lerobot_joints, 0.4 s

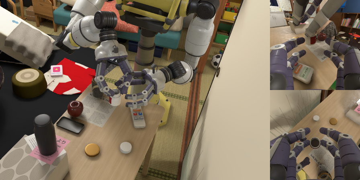R joints 57 3 -47 104 -142 94 -70, 745 147 176, 46 47 -75, 72 -69 1, 35, tips 29 -30 235, 29 31 235, -29 34 235, -29 -34 235. L joints -6 -1 -2 136 38 -56 60, 666 153 100, 82 -55 -16, -55 -83 0, 80, tips 29 53 234, 29 -53 235, -29 -53 235, -29 53 235. Torso joints 432. Camera 1573 559 986, -71 -27 -65, -43 90 9
{"right_j1.pos": 56.6, "right_j2.pos": 2.9, "right_j3.pos": -46.8, "right_j4.pos": 104.1, "right_j5.pos": -142.2, "right_j6.pos": 94.0, "right_j7.pos": -69.7, "right_grip.pos": 18, "right_thumb_x.pos": 29.5, "right_thumb_y.pos": -30.4, "right_thumb_z.pos": 234.5, "right_index_x.pos": 29.5, "right_index_y.pos": 30.7, "right_index_z.pos": 234.6, "right_middle_x.pos": -29.5, "right_middle_y.pos": 33.6, "right_middle_z.pos": 235.4, "right_ring_x.pos": -29.5, "right_ring_y.pos": -33.6, "right_ring_z.pos": 235.5, "left_j1.pos": -6.0, "left_j2.pos": -0.7, "left_j3.pos": -2.3, "left_j4.pos": 135.7, "left_j5.pos": 38.0, "left_j6.pos": -56.4, "left_j7.pos": 60.2, "left_grip.pos": 40, "left_thumb_x.pos": 29.5, "left_thumb_y.pos": 52.7, "left_thumb_z.pos": 234.5, "left_index_x.pos": 29.5, "left_index_y.pos": -52.9, "left_index_z.pos": 234.5, "left_middle_x.pos": -29.5, "left_middle_y.pos": -52.9, "left_middle_z.pos": 234.9, "left_ring_x.pos": -29.5, "left_ring_y.pos": 52.8, "left_ring_z.pos": 234.5, "t1.pos": 432.2}

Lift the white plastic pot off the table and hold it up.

{"right_j1.pos": 58.6, "right_j2.pos": 5.2, "right_j3.pos": -48.7, "right_j4.pos": 107.0, "right_j5.pos": -138.6, "right_j6.pos": 95.0, "right_j7.pos": -66.4, "right_grip.pos": 17, "right_thumb_x.pos": 29.5, "right_thumb_y.pos": -30.3, "right_thumb_z.pos": 235.0, "right_index_x.pos": 29.5, "right_index_y.pos": 30.8, "right_index_z.pos": 234.4, "right_middle_x.pos": -29.5, "right_middle_y.pos": 17.6, "right_middle_z.pos": 230.5, "right_ring_x.pos": -29.5, "right_ring_y.pos": -17.4, "right_ring_z.pos": 230.2, "left_j1.pos": -2.7, "left_j2.pos": -3.0, "left_j3.pos": -4.3, "left_j4.pos": 132.0, "left_j5.pos": 33.9, "left_j6.pos": -56.6, "left_j7.pos": 60.5, "left_grip.pos": 40, "left_thumb_x.pos": 29.5, "left_thumb_y.pos": 52.4, "left_thumb_z.pos": 234.5, "left_index_x.pos": 29.5, "left_index_y.pos": -53.3, "left_index_z.pos": 234.9, "left_middle_x.pos": -29.5, "left_middle_y.pos": -53.1, "left_middle_z.pos": 234.9, "left_ring_x.pos": -29.5, "left_ring_y.pos": 53.2, "left_ring_z.pos": 234.9, "t1.pos": 433.4}
